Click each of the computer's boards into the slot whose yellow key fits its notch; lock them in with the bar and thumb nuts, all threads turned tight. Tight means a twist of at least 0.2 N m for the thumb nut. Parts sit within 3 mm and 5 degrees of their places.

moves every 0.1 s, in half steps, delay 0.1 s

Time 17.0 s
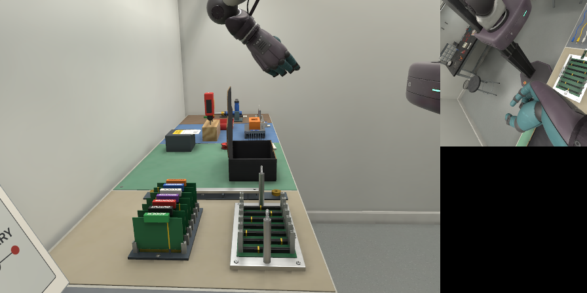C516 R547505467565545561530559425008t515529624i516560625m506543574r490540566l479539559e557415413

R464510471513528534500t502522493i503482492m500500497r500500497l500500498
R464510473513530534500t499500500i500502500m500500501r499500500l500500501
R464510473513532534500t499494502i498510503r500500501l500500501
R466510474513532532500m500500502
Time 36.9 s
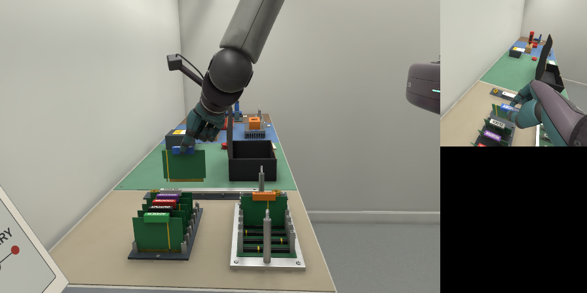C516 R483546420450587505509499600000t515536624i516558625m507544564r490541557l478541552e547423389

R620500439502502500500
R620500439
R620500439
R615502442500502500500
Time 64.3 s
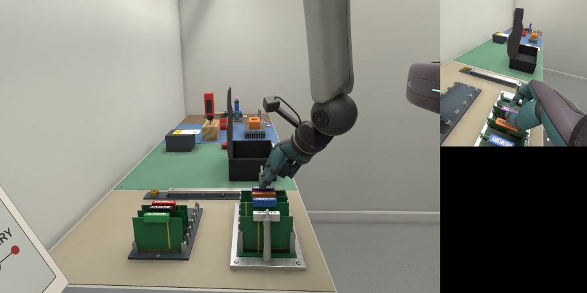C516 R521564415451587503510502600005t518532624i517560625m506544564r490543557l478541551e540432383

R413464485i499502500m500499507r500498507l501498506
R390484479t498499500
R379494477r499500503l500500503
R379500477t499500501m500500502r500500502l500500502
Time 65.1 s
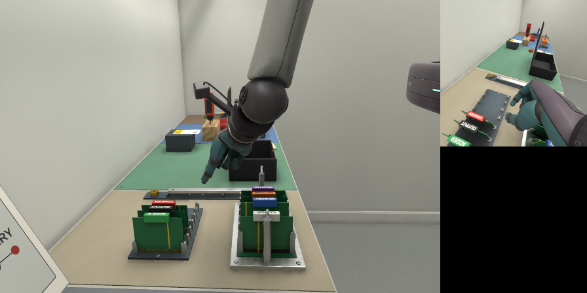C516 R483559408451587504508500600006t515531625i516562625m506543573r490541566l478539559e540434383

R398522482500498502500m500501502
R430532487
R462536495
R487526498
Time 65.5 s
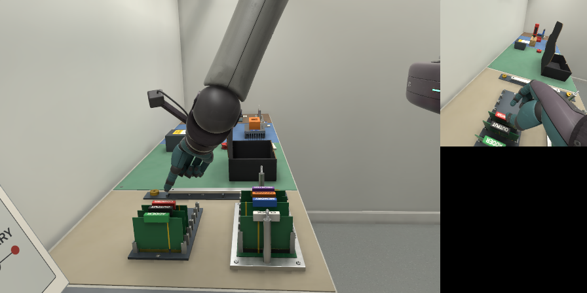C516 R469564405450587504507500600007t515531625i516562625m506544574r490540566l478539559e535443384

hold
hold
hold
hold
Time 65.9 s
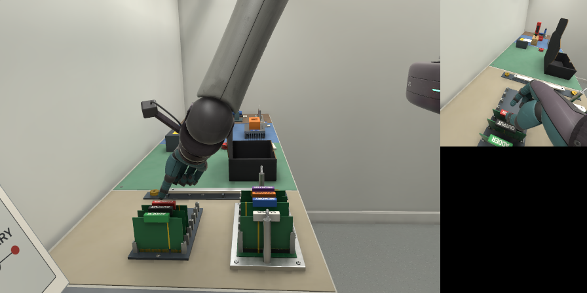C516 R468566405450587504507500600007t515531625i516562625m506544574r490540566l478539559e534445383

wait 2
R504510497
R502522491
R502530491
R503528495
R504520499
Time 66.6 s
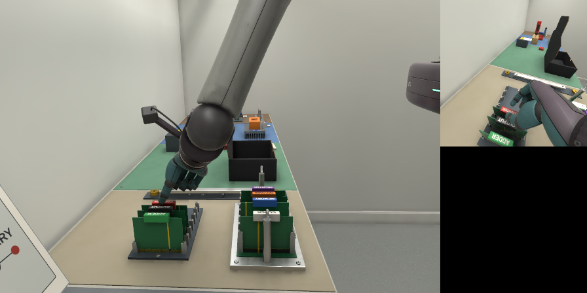C516 R468570403450587504507500600007t515531625i516562625m506544574r490540566l478539559e533448382

hold
hold
Rt499505500i500497501
hold
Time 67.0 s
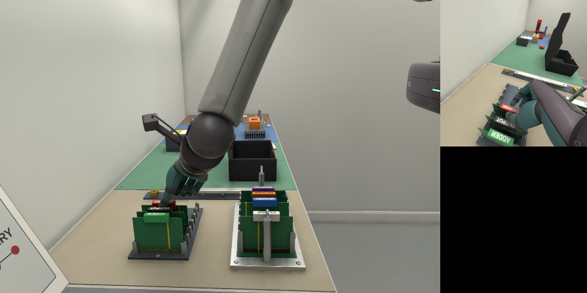C516 R469572403450587504507500600005t516533625i516562625m506544574r490540566l478539559e533449382

Rt499505500i500495500
Rt500502499i500497499
Rt501506498i501493498m500500499r500500499
Rt501511496i502489496m500500497r500500497l501500498
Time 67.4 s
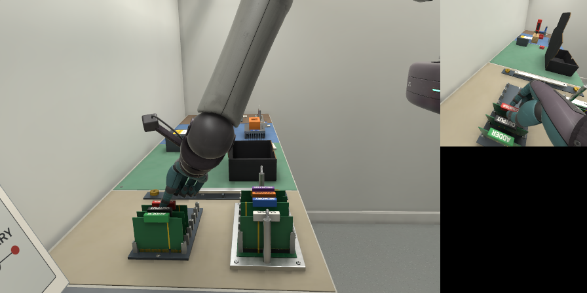C516 R469572403450587504507500600001t515536625i516559626m506544574r490540565l478539559e533449382

R503496504t501513496i502488496
R502482502t501512496m500500497r500500497l501500497
R502464502m500500497r500500497
R502444502m500500497r500500497l500500498
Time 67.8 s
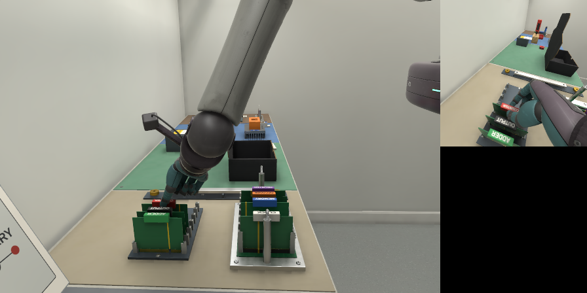C516 R469568403450587504507500600000t515537624i516559625m506544570r490540561l479540556e533448382

R502428502500502500500m500500497r500500497l500500498e524444505
R502408502e532430508
R508394500i502488496m500500497r500501497l500501498
R540404494498502500500
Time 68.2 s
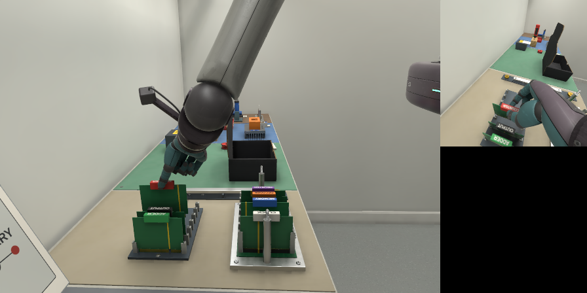C516 R469555403450587504508500600000t515537624i516559626m507544567r490540559l479540554e538436384

R577432489m500500497l500501498
R608464480498502500500
R622484476498502500500m500500497r499501499l500501498
R626496475
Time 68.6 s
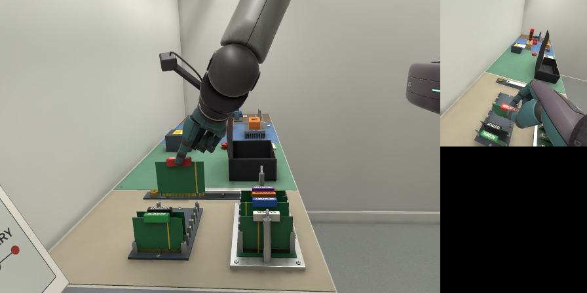C516 R484546400450586504509501600000t515537624i516559626m507544564r490541557l478541552e547424382

R628500476498502500500
R630500476m500501500r500502499
R628500476498502500500
R622504478
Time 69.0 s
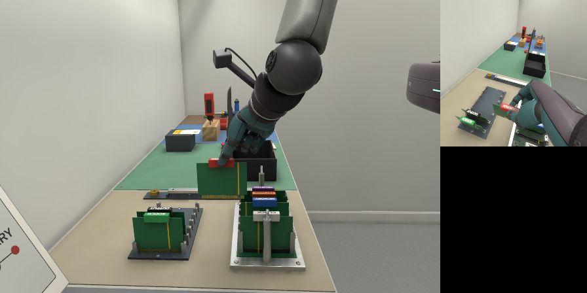C516 R506546395449586503510502599000t515537624i516559626m507545563r490543556l478542551e552419378

R608512480
R579534486500502498500e493520463
R547554493
R520562498
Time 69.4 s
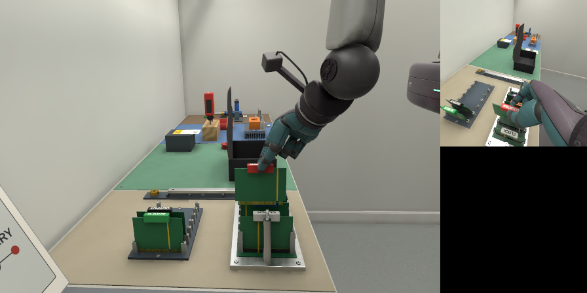C516 R521553392450586504511502599000t515537624i516559626m507545563r490543556l478542551e552421372

R508554500
R503534504
hold
hold
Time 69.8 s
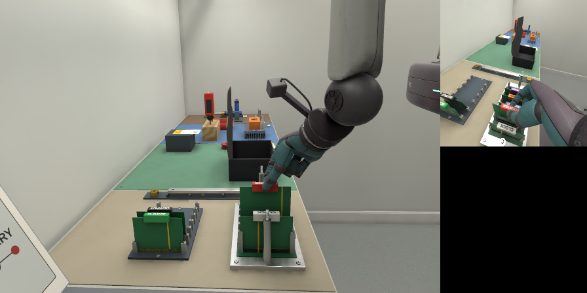C516 R521559392450587504511502599000t515537624i516559626m507545563r490543556l478542551e547428369

hold
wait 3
R504502501
R504506501498498502500
R504510501
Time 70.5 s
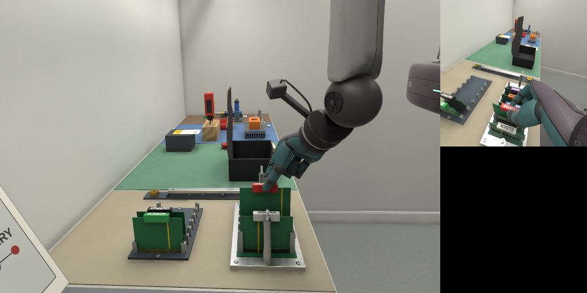C516 R521559392450587503511502599000t515537624i516559626m507545563r490543556l478542551e547428369

R502512502
R502512502
R502512502
R502512502
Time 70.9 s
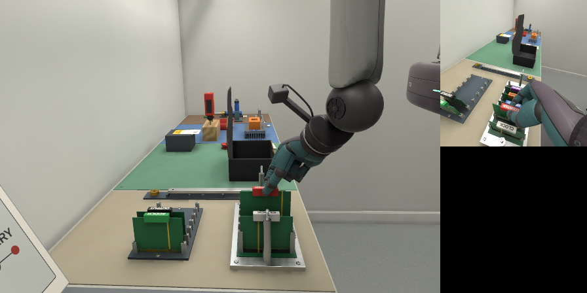C516 R521561392449586503510503599000t515537624i516559626m507545563r490543556l478542551e546430368

R502510502
R502508502
hold
hold
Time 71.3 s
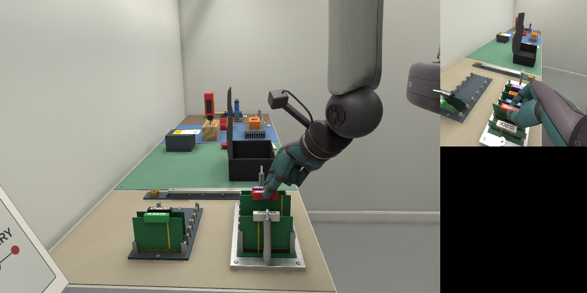C516 R521563392449586503510503599000t515537624i516559626m507545563r490543556l478542551e545432367

hold
R502510502t502515495i502485495l500500501
R502522502t504525489i505475489m500499501r500500501
R502530502t505533483i507467482
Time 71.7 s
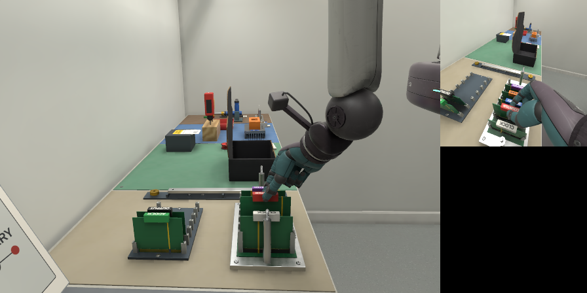C516 R521565392449586503510503599000t515537624i516558626m507545563r490543556l478542551e544434367

R502530502t505533483
R502524502i507467482m500501499r500500499
R502518502t504525489i505474488
R502510502t501509497i501491497m499500500r500500499
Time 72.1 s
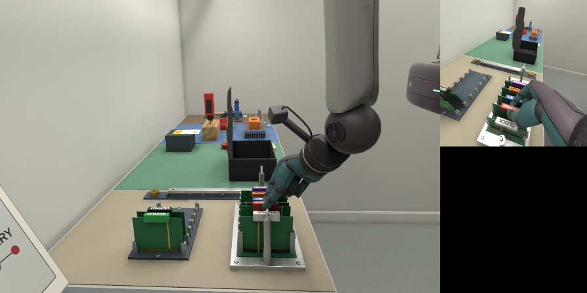C516 R521570392449586503510503599000t515538624i516558625m507545563r490543556l478542552e541439366

Rt500499500i500501500m500499501r500500501
Rt500497500i500503500
Rt500495500i499504500
hold
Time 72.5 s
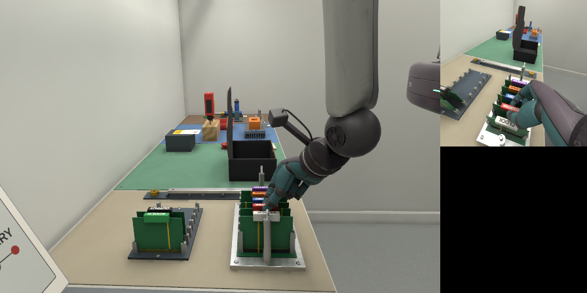C516 R521570392449586503510503599003t515534624i516561625m507544564r490543557l478542552e541439366

Rt500498500i499503500
Rt500498500i499504500
Rt500497500
R502494502i499505500
R502488502t500496501
R502480502502498500500i499506501
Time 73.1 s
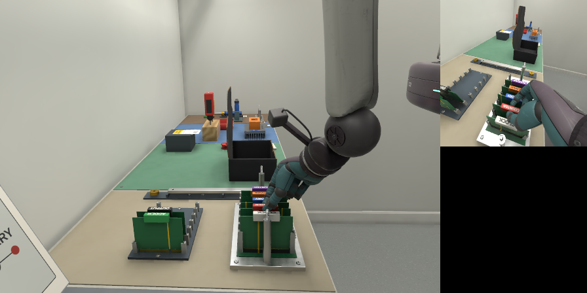C516 R521569392449586503510503599006t515533623i515563625m507544564r490543557l478542552e542439366

R502476502506496499500t500497501
R502480502t500499500
R504488501504496499500i500498500m500500503r500500502l500500501
Ri500497500m500500506r500498503l501498505
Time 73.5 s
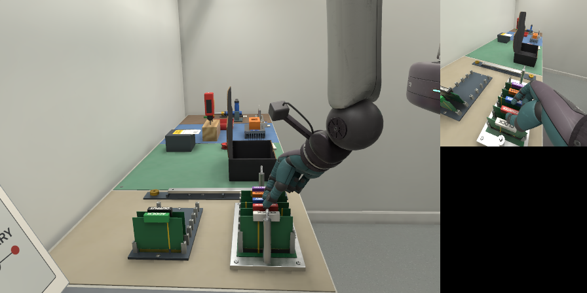C516 R522566392450587504508500600010t515530624i515566626m507544565r490543558l478542552e543436366

Rt500504500i501494500m499500510r500497509l501497508
Ri501494500r500498507
Ri501494500
Rt500503500i500494500m500500501
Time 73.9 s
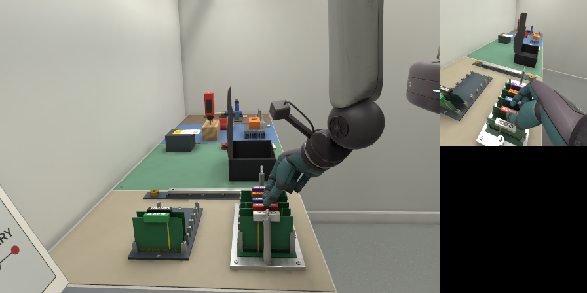C516 R522566392450587504507500600003t515534624i516560626m506544574r490540566l478539560e543436365

Rt500503500i500494500
Rt500503500i501494500
Rt500504500i501494499
Rt500504500
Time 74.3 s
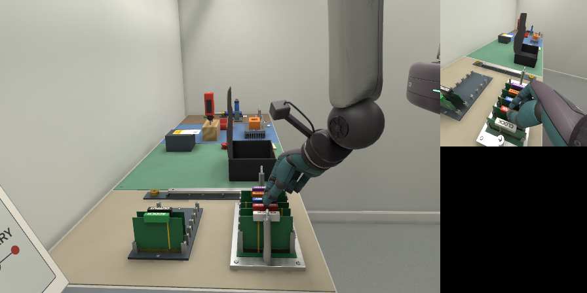C516 R522566392450587504507500600000t515538624i517552625m506544574r490540566l478539560e543436365

R500500502t500504500
R500508502t500504500i500499500
R502518502t500504499i500496499
R503522504t500504498i501494498m500500497r500500498l501501498
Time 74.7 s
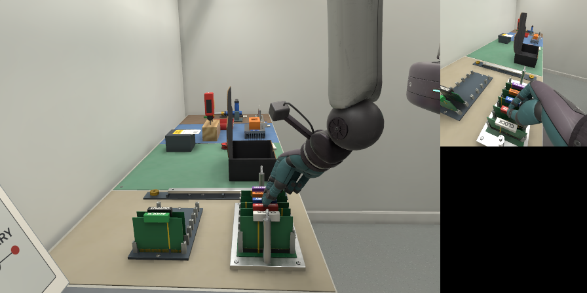C516 R521567392450586504508500600000t515540625i516552626m506544574r490540566l478539560e542437365

R504524501t500505498r500500497l501500497
R504526501t501517493i503484493m500500497
R502530500t502530487i505473486m500500497r500500497l500500497
R502530498t503535482i506467481m500500497r500500497
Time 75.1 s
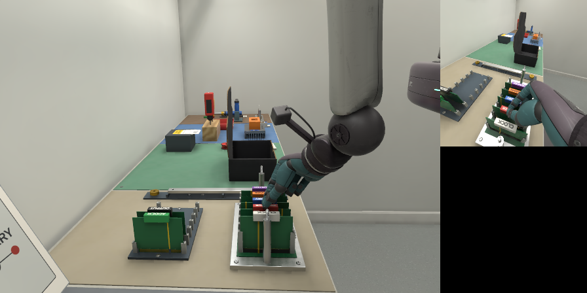C516 R522568393448586505508499600000t517541624i517549625m506544570r490540562l479539556e542439365

Ri507468481m500500497l501501498
Ri506468480m500500497r500500497l501501498
R500528498m500500497l500501498
Rm500500497r500501497l500500498
R500524498m500500497l500501498
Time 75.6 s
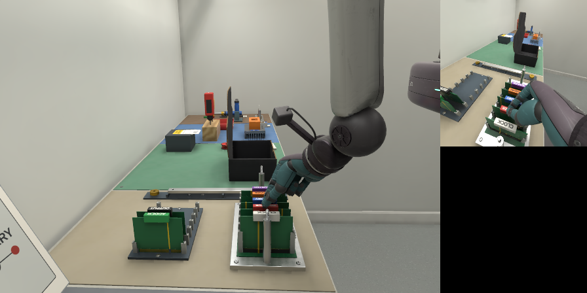C516 R522568393448585505508499600000t518541624i518549625m506544566r490540559l479540553e542439364

R500508498m500501498
R500490498i506468481
R500476498t501524489i504477488m500500502r500500501l500500501
R500462498t499505497i500496497m500499507r500499504l501499504
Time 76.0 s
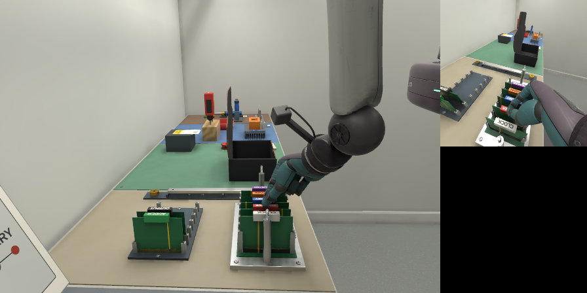C516 R522568393450586504507500600000t516542624i517550625m506545563r490541557l479541552e543437365

R494444501t499491500i498510500m500499508r500499508l501497505
R480436504t499490500i498512500m500500506l500499506
R447446509i499510501m500500502r499501504
R414468509t500496501m500500502r500500502l500500502
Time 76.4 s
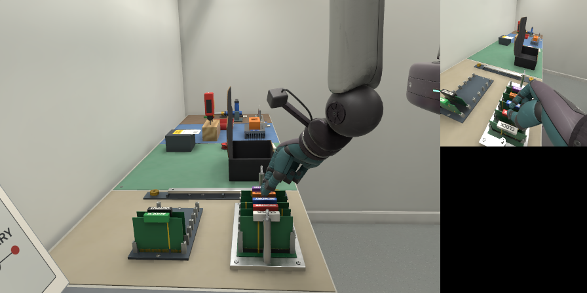C516 R518558393450587504507500600005t515533624i515561625m506544572r490540565l479539559e547427369

R390490512m500500502r500500501
R380504512
R380508514
R380510514
